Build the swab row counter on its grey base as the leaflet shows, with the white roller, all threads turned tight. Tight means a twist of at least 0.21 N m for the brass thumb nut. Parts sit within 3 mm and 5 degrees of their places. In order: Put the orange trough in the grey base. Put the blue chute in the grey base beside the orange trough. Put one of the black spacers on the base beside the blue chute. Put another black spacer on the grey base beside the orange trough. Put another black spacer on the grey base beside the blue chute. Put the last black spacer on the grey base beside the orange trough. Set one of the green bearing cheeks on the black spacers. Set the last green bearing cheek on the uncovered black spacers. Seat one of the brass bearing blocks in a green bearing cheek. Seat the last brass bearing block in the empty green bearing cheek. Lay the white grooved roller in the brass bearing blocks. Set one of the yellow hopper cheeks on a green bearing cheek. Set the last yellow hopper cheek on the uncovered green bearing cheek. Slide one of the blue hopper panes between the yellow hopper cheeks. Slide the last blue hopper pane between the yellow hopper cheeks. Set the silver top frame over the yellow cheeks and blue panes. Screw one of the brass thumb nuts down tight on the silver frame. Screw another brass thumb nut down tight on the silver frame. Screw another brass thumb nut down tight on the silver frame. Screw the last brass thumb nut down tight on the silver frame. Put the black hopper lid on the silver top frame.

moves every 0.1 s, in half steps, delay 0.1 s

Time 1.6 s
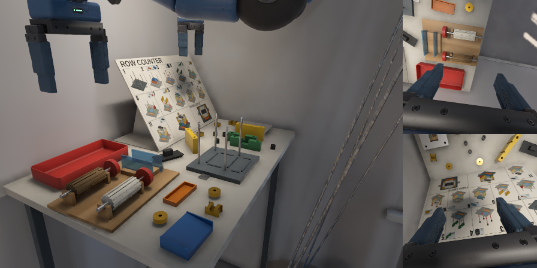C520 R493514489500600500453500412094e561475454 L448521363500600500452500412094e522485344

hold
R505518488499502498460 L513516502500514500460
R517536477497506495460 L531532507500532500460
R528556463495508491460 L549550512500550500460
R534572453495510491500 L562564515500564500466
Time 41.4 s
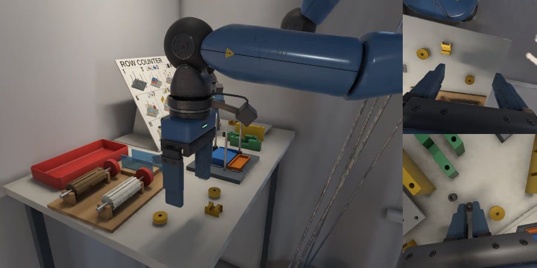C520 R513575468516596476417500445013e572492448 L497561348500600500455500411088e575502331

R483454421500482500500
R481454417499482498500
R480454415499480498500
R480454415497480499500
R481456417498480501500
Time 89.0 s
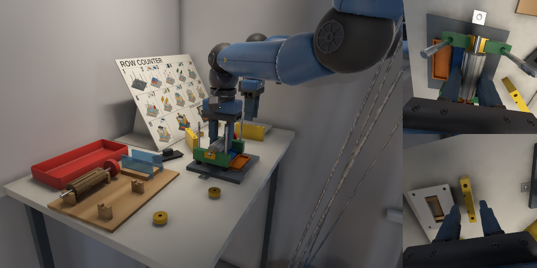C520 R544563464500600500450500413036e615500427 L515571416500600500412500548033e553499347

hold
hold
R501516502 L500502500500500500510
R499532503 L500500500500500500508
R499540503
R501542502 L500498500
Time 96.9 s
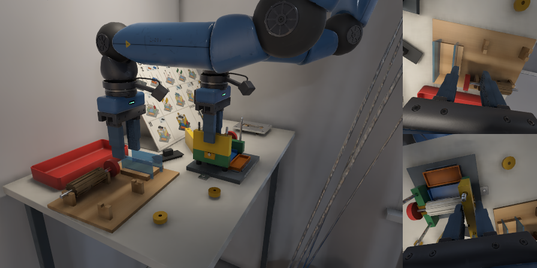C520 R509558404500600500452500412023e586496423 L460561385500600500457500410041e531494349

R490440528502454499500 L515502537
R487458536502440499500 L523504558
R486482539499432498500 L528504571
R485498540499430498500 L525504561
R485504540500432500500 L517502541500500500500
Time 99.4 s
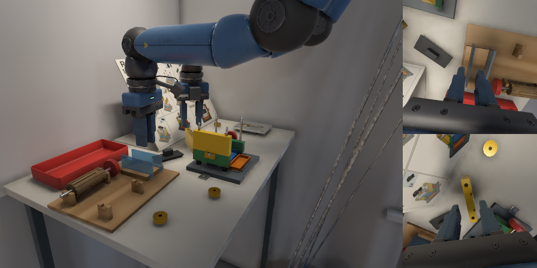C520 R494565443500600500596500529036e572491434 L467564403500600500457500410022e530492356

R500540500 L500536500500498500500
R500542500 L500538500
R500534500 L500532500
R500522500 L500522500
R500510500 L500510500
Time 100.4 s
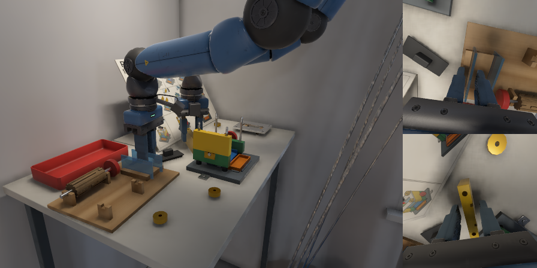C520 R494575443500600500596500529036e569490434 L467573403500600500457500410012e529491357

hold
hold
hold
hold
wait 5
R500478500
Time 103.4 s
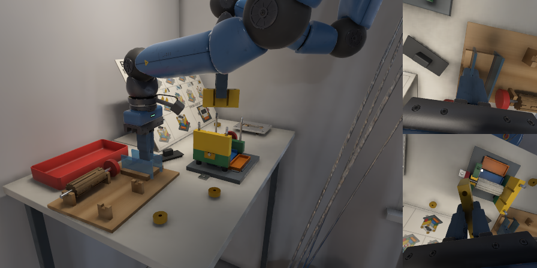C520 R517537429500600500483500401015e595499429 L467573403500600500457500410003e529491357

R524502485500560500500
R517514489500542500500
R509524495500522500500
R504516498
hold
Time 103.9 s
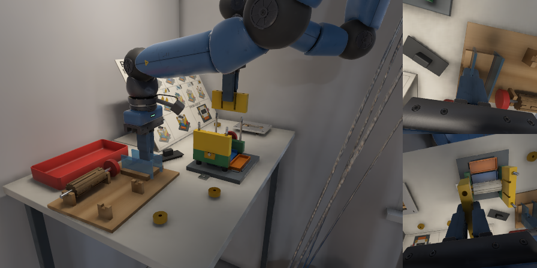C520 R521541426500600500452500412015e599499429 L467573403500600500457500410003e529491357

R500500500
hold
R500500500
R500506500
R500516500
R500520500
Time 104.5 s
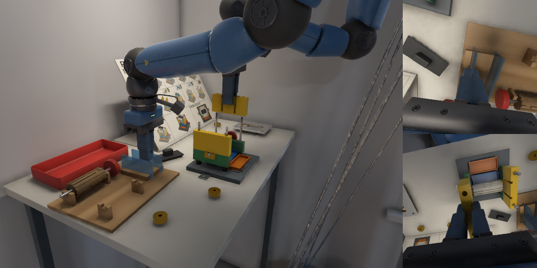C520 R521544426500600500452500412015e599499429 L467573403500600500457500410003e529491357

R500526500
R500544500
R500558500
R500558500
R500550500
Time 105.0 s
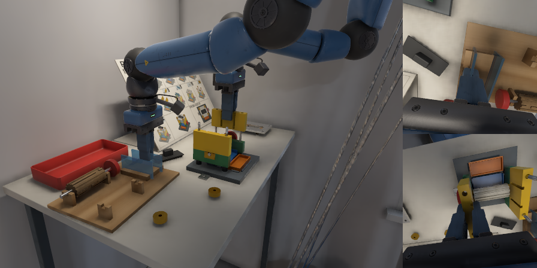C520 R521557426500600500452501412015e601499429 L467573403500600500457500410003e529491357

R500534500
R501518502
R501508502
hold
R502502499500502500500
hold
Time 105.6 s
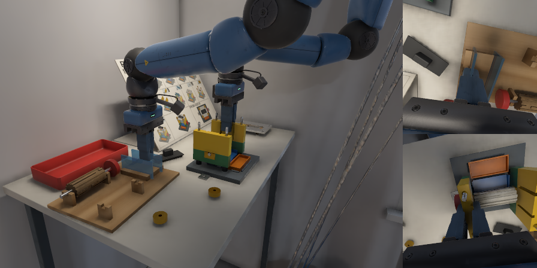C520 R521561426500600500452500412015e601499429 L467573403500600500457500410003e528491357

hold
R500500500
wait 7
R500500500500500500510 L500496500
R500500500500500500508 L500478500
L502454499500502500500
L505426502500506500500
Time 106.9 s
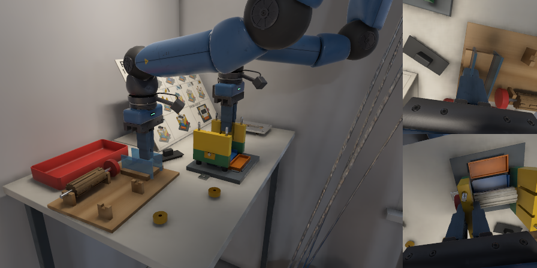C520 R521561426500600500451500413023e601499429 L467570403500600500457500410003e530492356

R500496500 L514408504498512501500
R502480499 L534412509494534501500
R504462503500500500525 L555430514492556502500
R510446519 L564452518491566505500
R518442538 L568470518491570505500
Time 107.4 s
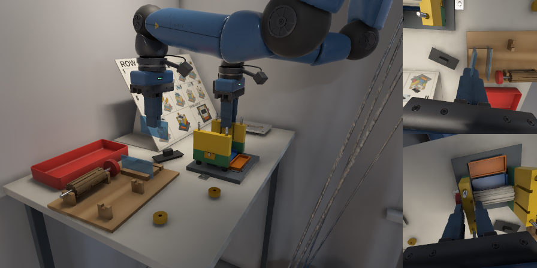C520 R521555427500600500452500413023e602500429 L476548405497600497431496428003e539495354

R531472558 L568476518494572505500
R539510574 L567478519494570505500
R540530581 L566480522495570507500
R539536583 L566480522497570508500
R541538582 L566480522497570508500
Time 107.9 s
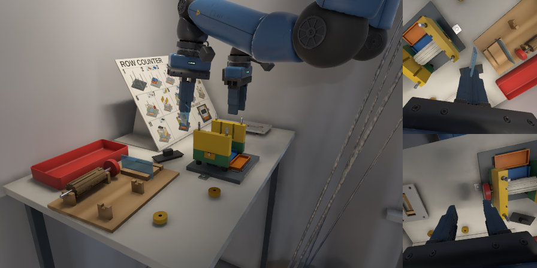C520 R531554446500600499451500413048e609500429 L495542411487599496402487488003e550498349

R540538581503502501500 L565482520497570508500
R541538582 L563498521500566509500
R541538582 L556518520501558506500
R539536579 L533534512502536504500
R535534574 L511540503
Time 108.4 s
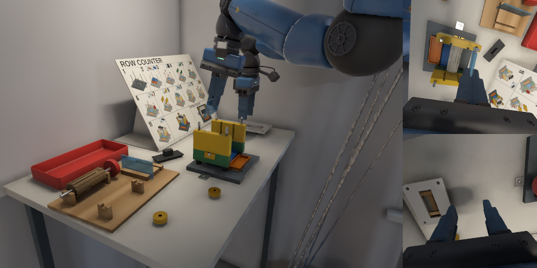C520 R542564468500600500451499413048e611500429 L511542416480598506414479546003e556500341

R526526559502502499500 L502526499502502499500
R518518538 L500508500
R510508519 L500500500
hold
R500500500500500500500
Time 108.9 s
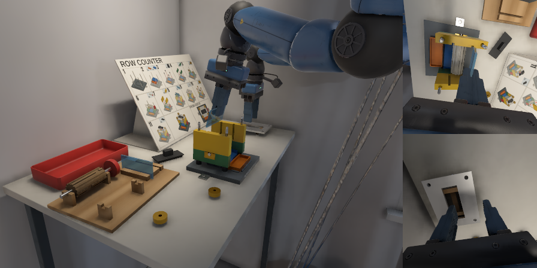C520 R547569480500600500450500413048e610500430 L512547417480598507415479548003e557500341

hold
hold
L498504501
L498508501
L500506500
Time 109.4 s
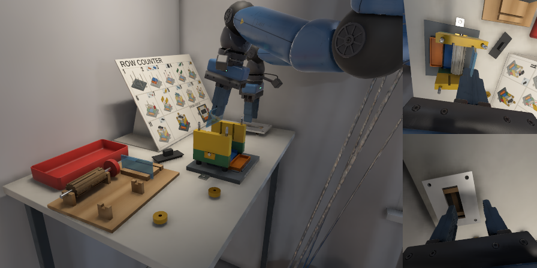C520 R547569479500600500450500413048e609500430 L511547417480598507415479548003e557500341

L501504497
hold
L502502499500502500500
L502500499500504500500
L503500501500504500500
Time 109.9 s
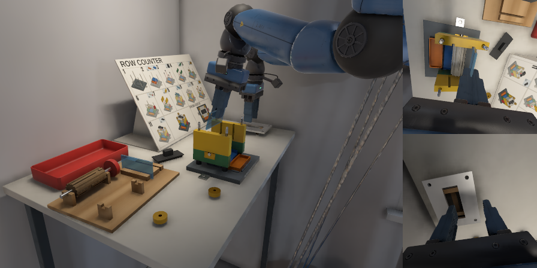C520 R547569479500600500450500413048e609500430 L512548416480598507416479549003e557500340

L502502504
hold
L501500502502498499500
L500500500504498498500
hold
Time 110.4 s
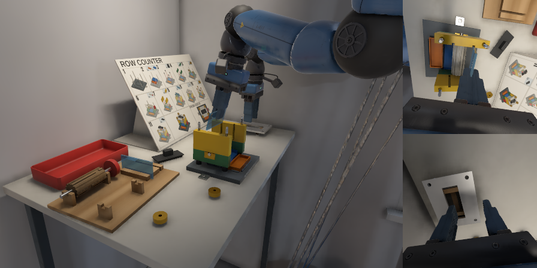C520 R547569479500600500450500413048e609500430 L512549417481598508415479549003e557500340

L500500500502498499500
L502500499502496499500
L501502497501496497500
L497502499497498490500
L496500502492500484500
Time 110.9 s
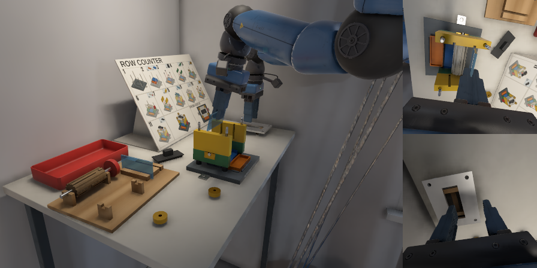C520 R547569479500600500450500413048e609500430 L512549417483598509414481547003e557500341

L496502502491500482500
L495504503491500482500
L495504503491502482500
L496502500493500488500
hold
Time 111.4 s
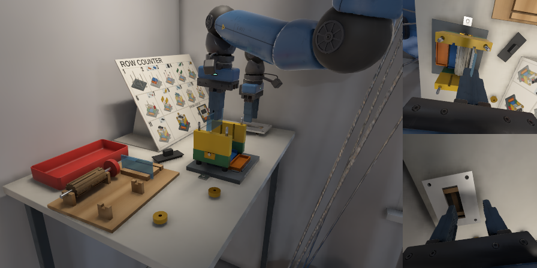C520 R547569479500600500450500413048e609500430 L511550417500600500412500548003e551498349

hold
hold
hold
L500514500
L500530500
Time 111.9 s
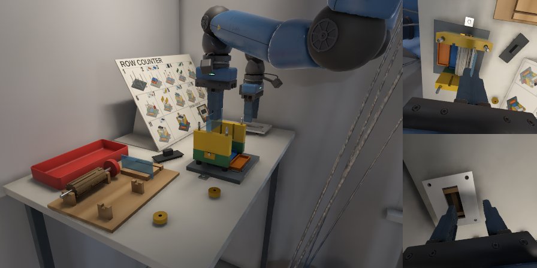C520 R547569479500600500450500413048e609500430 L511551417500600500412500548003e551498349

L500536500
L500536500
L500528500
L500516500
L500506500
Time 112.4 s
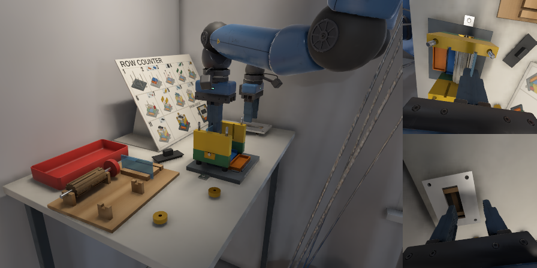C520 R547569479500600500450500413048e609500430 L510560417500600500412500548003e551498349

hold
hold
L500500500500500500510
hold
hold
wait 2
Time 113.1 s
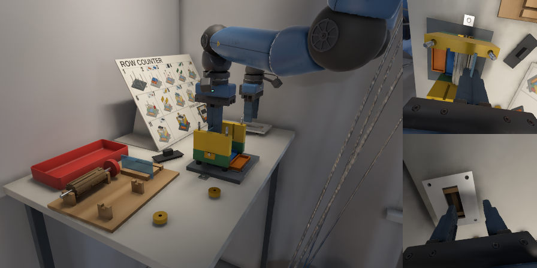C520 R547569479500600500450500413048e609500430 L510560417500600500412500548013e551499348

hold
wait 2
L502488499
L502470499
L494448497500494500509
L482428491500484500500
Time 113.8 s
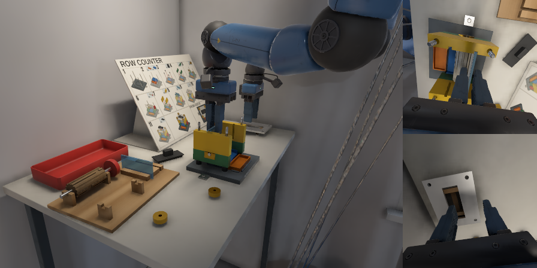C520 R547569479500600500450500413048e609500430 L510553417500600500411500546013e551499348

L465436485500466500500
L446470474500448500500
L436500468500438500500
L432516466500434500500
L430520466500434500500
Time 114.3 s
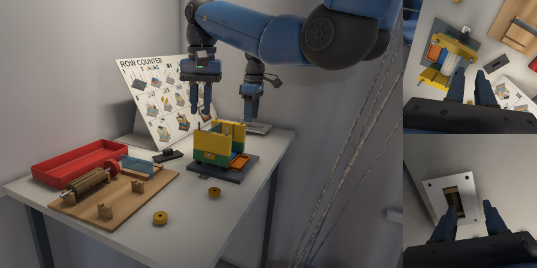C520 R547569479500600500450500413048e609500430 L497546411500600500400500505022e547498349

L433520467498434501500
L436522468498434501500
L433522467500434500500
L433522467500434500500
L433522467498436501500
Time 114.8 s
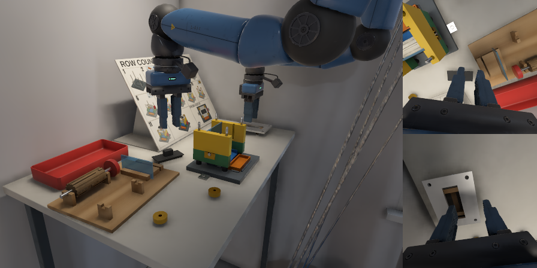C520 R547569479500600500450500413048e609500430 L477553401501600500421501439022e539496351

L436522468499438503500
L439524471501440502500
L454528477500456500500
L477532487500478500500
L494526497501492502500
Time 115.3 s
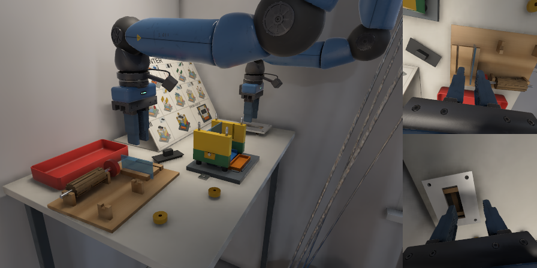C520 R547569479500600500450500413048e609500430 L463561394501600500456500410022e530493352

L500512500
hold
hold
hold
R500512500 L500514500
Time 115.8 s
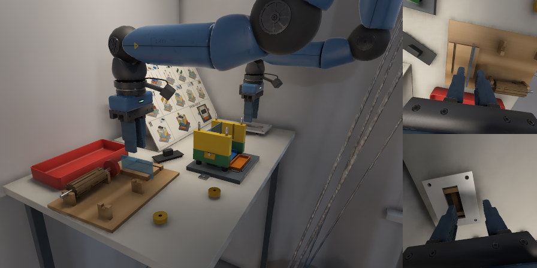C520 R547569479500600500450500413048e609500430 L463562394500600500457500410022e530493352

R501524502 L500530500498498501500
R501532502 L500536500
R500536500500498500500 L500538500500500500500
R500530500 L500532500
R500520500 L500520500
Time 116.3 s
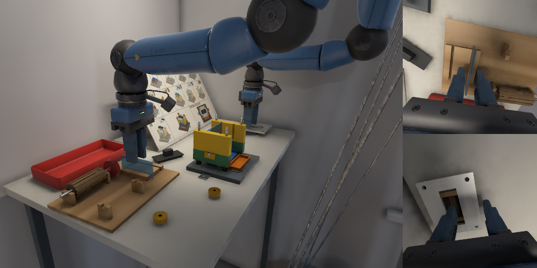C520 R547577480500600500451500413048e608500431 L463571394500600499457500410022e528492353

L500510500
hold
hold
R502500499500500500474 L502498499500500500478
hold
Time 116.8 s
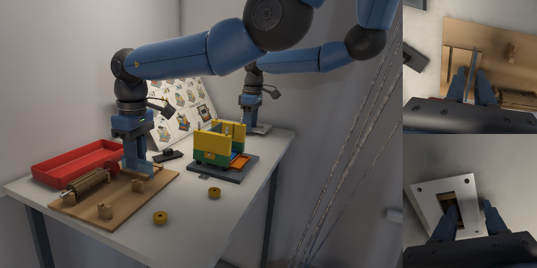C520 R547579480500600500451500413048e608500432 L463573394500600500457500410022e528492354

L500500500
R500500500
hold
hold
hold
